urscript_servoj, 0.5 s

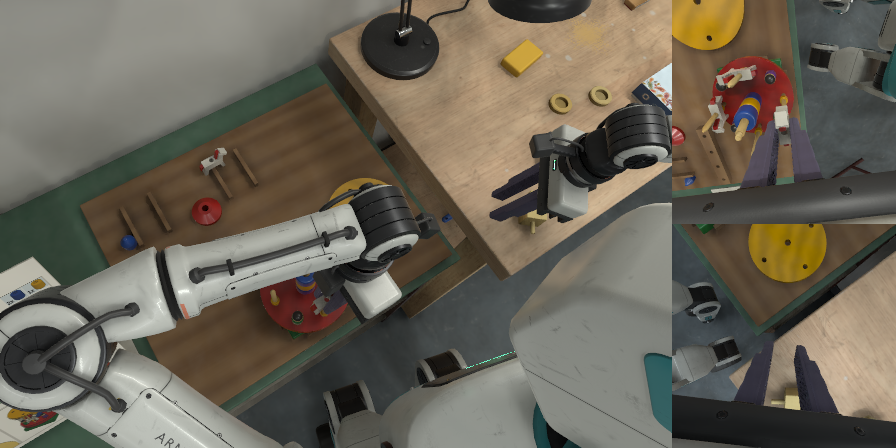R joints 115 61 -105 131 102 -73 8, 368 -173 153, 13 23 -97, 87 -50 0, 28. L joints 119 37 -98 128 116 -94 13, 295 161 189, -4 18 -98, -97 -26 0, 15. Torso joints 339. Base. Camera 177 234 871, 31 -17 -94, -31 -95 7
servoj([2.0061, 1.0589, -1.8286, 2.2789, 1.7754, -1.2711, 0.1455]) # right
rq_move(198) # right
servoj([2.0779, 0.6528, -1.7091, 2.2375, 2.0313, -1.6459, 0.2231]) # left
rq_move(225) # left
set_torso([0.339])
set_base([0.000, 0.000, 0.0000])

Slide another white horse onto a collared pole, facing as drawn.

servoj([2.0062, 1.0597, -1.8287, 2.2792, 1.7750, -1.2707, 0.1453]) # right
servoj([2.0610, 0.6547, -1.7176, 2.2508, 2.0128, -1.6290, 0.2315]) # left
rq_move(237) # left
set_base([0.000, 0.000, -0.0001])
